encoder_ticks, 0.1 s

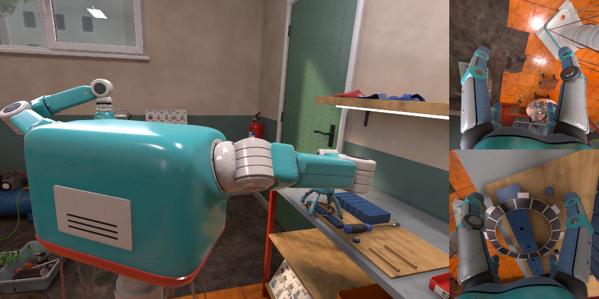R joints 57 64 -55 68 -97 84 -47, 529 -476 23, -1 0 -100, -49 -87 0, 126, tips 0 -80 119, 79 0 120, 0 79 119, -80 0 119. L joints 48 90 -12 130 -65 110 -31, 299 363 262, 0 0 -100, 0 -100 0, 126, tips 0 73 123, 73 0 123, 0 -73 123, -73 0 123. Torso joints 400. Base. Camera -443 -377 482, 92 30 -24, 32 -95 3
2695,2778,1419,2823,940,3001,1515,126,0,-80,119,79,0,120,0,79,119,-80,0,119,2595,3075,1912,3526,1310,3297,1690,126,0,73,123,73,0,123,0,-73,123,-73,0,123,400,0,0,2048

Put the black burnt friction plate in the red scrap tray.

2696,2778,1419,2824,940,3003,1516,126,0,-79,119,80,0,119,0,79,119,-79,0,120,2595,3075,1912,3526,1310,3297,1690,126,0,73,123,73,0,123,0,-73,123,-73,0,123,400,0,0,2048
